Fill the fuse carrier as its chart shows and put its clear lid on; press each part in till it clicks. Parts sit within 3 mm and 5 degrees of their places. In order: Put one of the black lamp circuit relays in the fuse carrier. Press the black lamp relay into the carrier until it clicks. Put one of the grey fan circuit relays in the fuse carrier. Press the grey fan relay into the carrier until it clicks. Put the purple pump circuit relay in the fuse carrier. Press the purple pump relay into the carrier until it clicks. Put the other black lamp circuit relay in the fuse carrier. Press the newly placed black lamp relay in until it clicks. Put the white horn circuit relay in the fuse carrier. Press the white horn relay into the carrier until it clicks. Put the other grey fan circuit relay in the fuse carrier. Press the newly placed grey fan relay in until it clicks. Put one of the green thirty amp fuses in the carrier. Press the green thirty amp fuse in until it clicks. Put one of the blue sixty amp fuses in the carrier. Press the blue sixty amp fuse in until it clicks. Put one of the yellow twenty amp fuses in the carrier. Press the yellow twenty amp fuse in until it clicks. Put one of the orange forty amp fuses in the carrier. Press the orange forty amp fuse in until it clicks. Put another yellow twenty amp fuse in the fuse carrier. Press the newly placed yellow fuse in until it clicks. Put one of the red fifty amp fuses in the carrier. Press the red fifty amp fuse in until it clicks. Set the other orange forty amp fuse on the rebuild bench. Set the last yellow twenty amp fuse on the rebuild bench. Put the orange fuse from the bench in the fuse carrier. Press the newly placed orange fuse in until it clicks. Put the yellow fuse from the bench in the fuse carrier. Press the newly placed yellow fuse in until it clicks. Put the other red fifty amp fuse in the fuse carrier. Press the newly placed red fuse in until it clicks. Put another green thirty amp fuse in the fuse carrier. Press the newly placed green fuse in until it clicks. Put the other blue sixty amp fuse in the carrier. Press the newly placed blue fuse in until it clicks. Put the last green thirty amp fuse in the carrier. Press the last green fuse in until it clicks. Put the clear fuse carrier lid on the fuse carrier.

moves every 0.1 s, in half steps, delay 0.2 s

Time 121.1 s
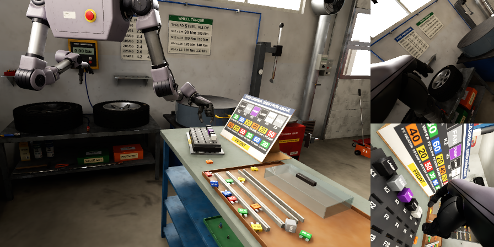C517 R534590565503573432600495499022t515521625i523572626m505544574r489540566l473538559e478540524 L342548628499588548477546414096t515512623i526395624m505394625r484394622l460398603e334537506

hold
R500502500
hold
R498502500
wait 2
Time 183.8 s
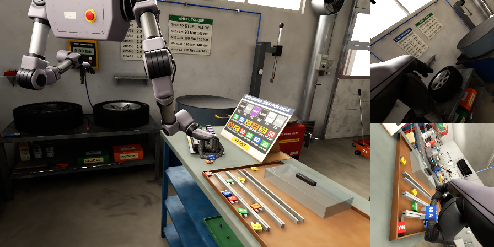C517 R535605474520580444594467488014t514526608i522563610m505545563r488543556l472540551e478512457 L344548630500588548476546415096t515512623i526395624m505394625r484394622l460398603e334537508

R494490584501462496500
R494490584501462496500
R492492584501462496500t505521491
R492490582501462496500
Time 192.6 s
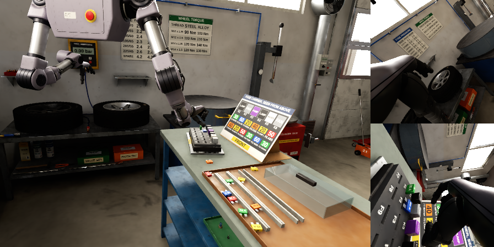C517 R535596575573567511512471595025t515519608i523574610m505544574r489540566l473538559e487526479 L344548630500588548476546415096t515512623i526395624m505394625r484394622l460398603e333537508

R519474507485524508500
R519474507481522511500
R518476510480520513500
R518476510478516515500
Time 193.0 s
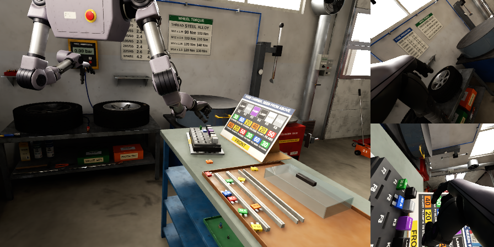C517 R538591575569572494528481594025t515519608i523574610m505544574r489540566l473538559e484529481 L344548630500588548476546415096t515512623i526395624m505394625r484394622l460398603e333537508

R513478508478514515500
R511482508480510513500
R505490505487506508500
hold
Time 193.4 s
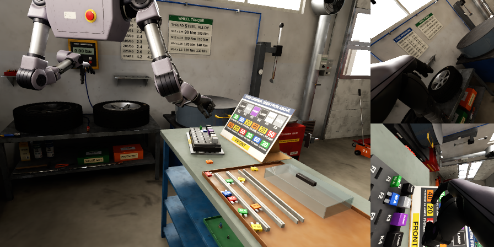C517 R541587576560577476539498592025t515519608i523574610m505544574r489540566l473538559e485531487 L344548630500588548476546415096t515512623i526395624m505394625r484394622l460398603e333537508

hold
R500498500500500500500
hold
hold
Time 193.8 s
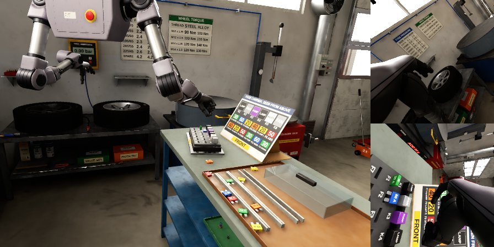C517 R541586576557577472540503591025t515519608i523574610m505544574r489540566l473538559e486532490 L344548630500588548476546415096t515512623i526395624m505394625r484394622l460398603e333537508

R507504507492510499500
R514506516482520499500
R518506526472528502500
R518504526466532503500
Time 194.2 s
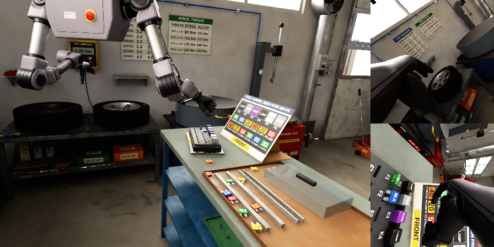C517 R542587577556576467544506589025t515519608i523574610m505544574r489540566l473538559e486533492 L344548629500588548476546415096t515512623i526395624m505394625r484394622l460398603e333537509

R518502526462534505500
R516500524463532507500
R513498520467528509500
R511496517471522508500
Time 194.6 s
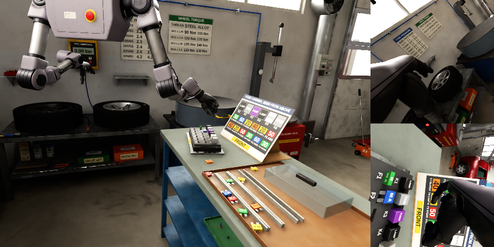C517 R545587580544566439562527574025t515519608i523574610m505544574r489540566l473538559e483538513 L344548630499588548476546415096t515512623i526395624m505394625r484394622l460398603e334537508

R503496510482512505500
R501498504
hold
hold
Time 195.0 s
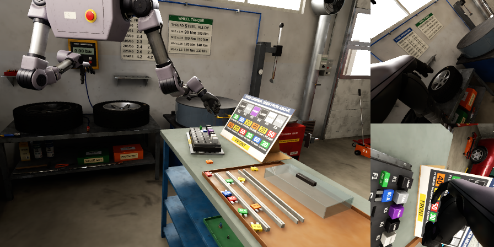C517 R547586583532557424569541560025t515519608i523574610m505544574r489540566l473538559e484537531 L344548630499588548476546415096t515512623i526395624m505394625r484394622l460398603e334537508

hold
hold
R496502499508514497500t500502500i500499499
R492504499515530492500t501504499i500496498m500500499
R488506502523542489500t500501500i500498500m500499500
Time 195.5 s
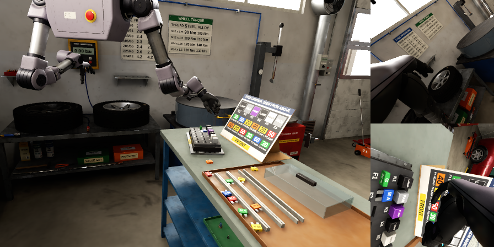C517 R547586583533557424569541560025t515519608i523574610m505544574r489540566l473538559e484537532 L344548630500588548476546415096t515512623i526395624m505394625r484394622l460398603e333537508

R488508500526548486500t500501500i500498500m500499500
R486510500528554484500t500506499i499495499m500500498r500500498l500500498
R484510498530558482500t500501500i500499500m500501500r500500501l500500501
R482508501529560480500t500502500i500497500r500499500l500499500
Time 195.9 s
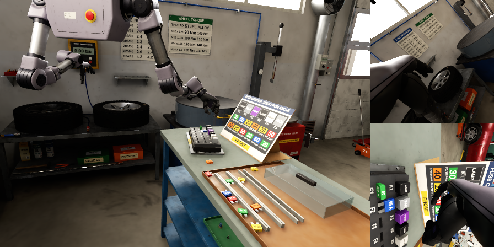C517 R544588583517566427585528545021t516522608i523571609m505543574r489540566l473538559e483537534 L344548630500588548476546415096t515512623i526395624m505394625r484394622l460398603e333537508

R481510497529560480500t500498501i500502501r500500501l500500501
R482512499527560480500m500500501
R482512499527560478500t500498500
R480512501525558476500t500499500
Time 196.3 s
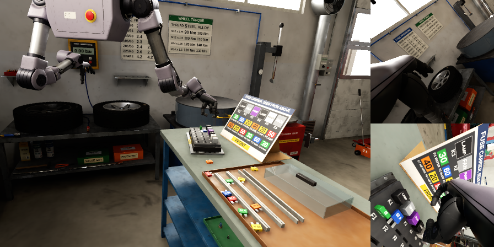C517 R540590583499579438599509510017t515524608i523568609m505544574r489540566l473537559e482537537 L344548630500588548476546415096t515512623i526395624m505394625r484394622l460398603e334537508

R480512499525560476500
R478512499525560476500
R478512501525562476500
R476514501523562474500
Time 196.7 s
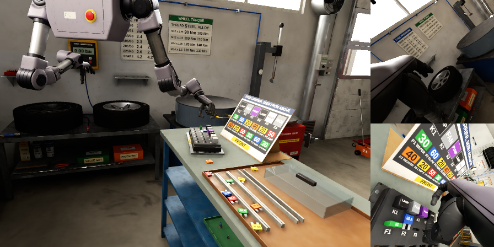C517 R535593583490590457595495468019t515523608i523570609m505544574r489540566l473538559e481536540 L344548630499588548476546415096t515512623i526395624m505394625r484394622l460398603e334537508

R478514501523562474500
R480514499521560475500
R481516497520560473500
R484518498518560473500
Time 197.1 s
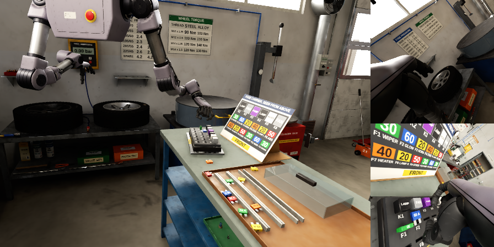C517 R531596584493597477571489431020t515523608i523570609m505544574r489540566l473538559e479536542 L344548630499588548476546415096t515512623i526395624m505394625r484394622l460398603e334537508

R486520498519560477500
R492520497517558479500
R495522495517558481500
R499520496514550486500
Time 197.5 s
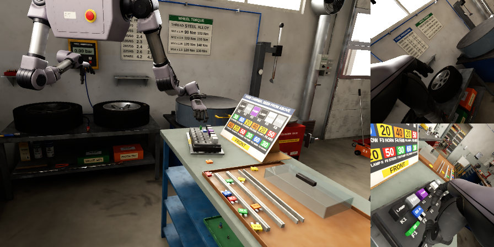C517 R528600584504600492534491406020t515523608i523570609m505544574r489540566l473538559e479536543 L344548630500588548476546415096t515512623i526395624m505394625r484394622l460398603e334537508

R501516496511540490500
R502508498507524495500
hold
hold
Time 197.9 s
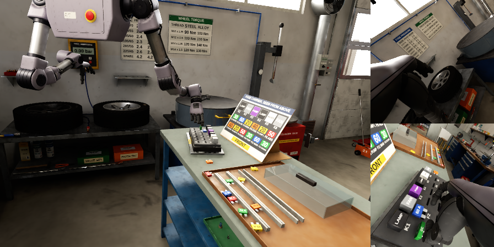C517 R527604584513599498498499400020t515523608i523570609m505544574r489540566l473538559e481535544 L344548630500588548476546415096t515512623i526395624m505394625r484394622l460398603e333537508

hold
R513514494498496500500
R525528490
R533532489500496500500
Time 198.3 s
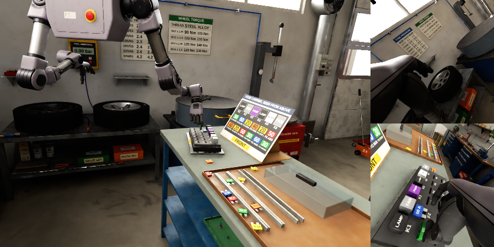C517 R527604584514599500494501400020t515523608i523570609m505544574r489540566l473538559e481535544 L344548630500588548476546415096t515512623i526395624m505394625r484394622l460398603e333537508

R529528492
R521528489
R512520496
R506512501
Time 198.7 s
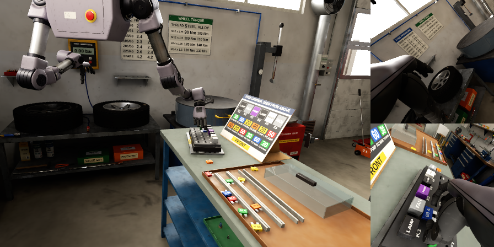C517 R533610582514599500496500400019t515523608i523570609m505544574r489540566l473538559e484533547 L344548630500588548476546415096t515512623i526395624m505394625r484394622l460398603e333537508

R502510500
R500506500
hold
hold
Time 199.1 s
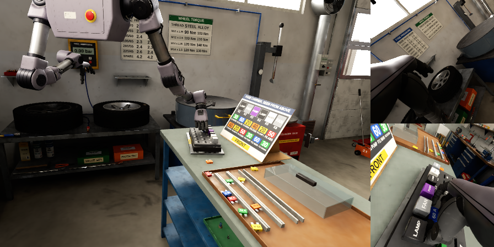C517 R535613581514599499496500400019t515523608i523570609m505544574r489540566l473538559e484532549 L344548630500588548476546415096t515512623i526395624m505394625r484394622l460398603e334537508

Rt500501501i500499501
Rt500505501i499496501
hold
Ri499495500
Rt501501500i500497499
Rt501508497i499490495m500500497r500500498l500500498
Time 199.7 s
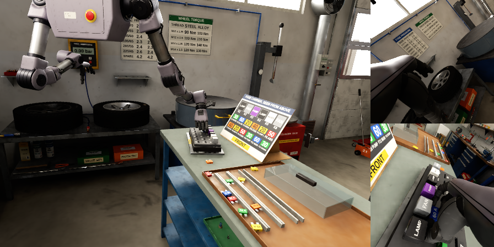C517 R535613581514599500497500400015t515526608i523567610m505544574r489540566l473538559e484532549 L344548630500588548476546415096t515512623i526395624m505394625r484394622l460398603e333537508

Rt502516493i499484491r500500497
Rt502518493i499483491m500500497l500500497
R498502498t503519493i499482491m500500497r500500497
R498498498m500500497r500500497l500500498
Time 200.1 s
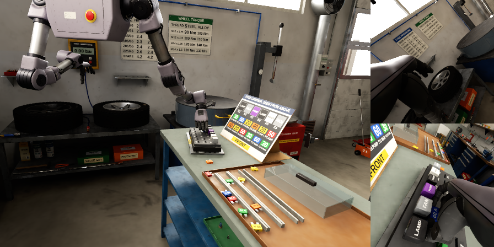C517 R535613582514599500497500400013t515527607i523565609m505544572r489540564l473538558e484532549 L344548630500588548476546415096t515512623i526395624m505394625r484394622l460398603e333537508

R498492498m500500497l500500498
R498482498t503517493i499483491m500500497r500500497l500500498
R500470500t502512495i499488494m500500497l500501498
R500460500t502508497i499492496m500500497r500501497l500501498
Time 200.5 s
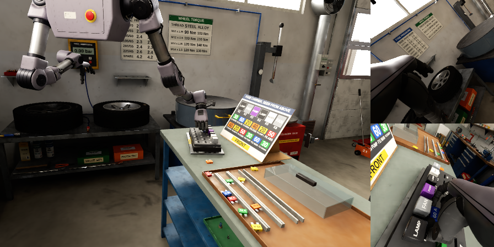C517 R535613581514599500497500400013t515527608i523565610m505544569r489540561l473538555e484532549 L344548630500588548476546415096t515512623i526395624m505394625r484394622l460398603e333537508

R500454500m500500497l500501498
R500468500t502510496i499490495m500500497r500501498l500501498
Rt502512496i499488494m500501498r500501499
Rt502511496r500501499l500501499
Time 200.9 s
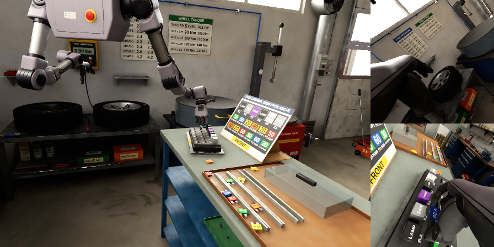C517 R535605581514599500497500400013t515527608i523565610m505544565r488541557l473539553e485534544 L344548630500588548476546415096t515512623i526395624m505394625r484394622l460398603e333537509

Rt502508497i499492496m500501499r500501499l500501499
R498500500r500501499
R485492508499492496500
R466484519501482490500
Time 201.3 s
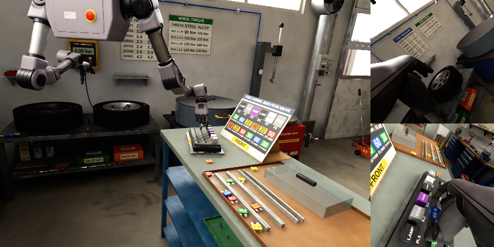C517 R535604581514599500497500400014t515527608i523565610m505545563r488542556l472540551e486534543 L344548630500588548476546415096t515512623i526395624m505394625r484394622l460398603e333537509

R444482532502474488500t502509497i499491496
R431484540502474488500t502511496i499489494
R420488546501474492500t502513495i499487493
R416494547497478496500t503515494i499485492
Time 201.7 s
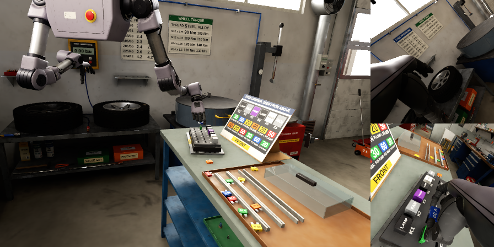C517 R529601585519598502507501400014t515527608i523565609m505545562r488543555l472540551e479536541 L344548630499588548476546415096t515512623i526395624m505394625r484394622l460398603e334537508

R413502543496480501500t503517493i499484491
R413512541495482505500t503516494i499485492
R422534534495480507500t502511496i499489495
R436554530495480509500t502508497i499492496
